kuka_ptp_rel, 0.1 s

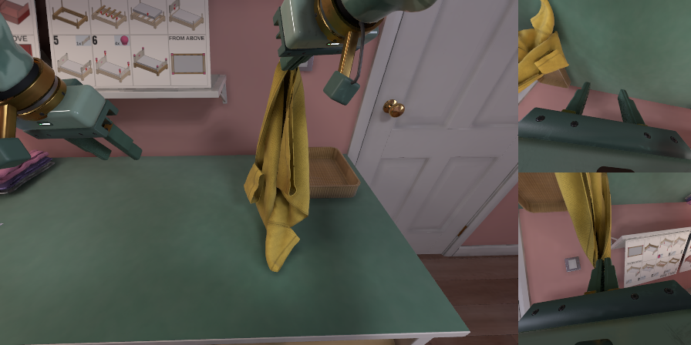R joints 147 31 -102 106 -122 69 -132, 578 -50 423, 81 30 -50, -35 94 0, 3. L joints 120 60 -77 118 125 -106 87, 508 239 296, 48 -16 -87, 14 98 -10, 51. Torso joints 248. Base. Head 0 36. Camera 193 0 479, 81 0 -58, 0 -100 0

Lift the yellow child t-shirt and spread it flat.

R: PTP_REL {A1 0.25, A2 0.13, A3 0.20, A4 -0.48, A5 0.41, A6 -0.05, A7 -0.86}
R: GRIP(1.4)
L: PTP_REL {A1 -1.87, A2 1.57, A3 0.99, A4 1.93, A5 -1.47, A6 2.01, A7 -4.08}
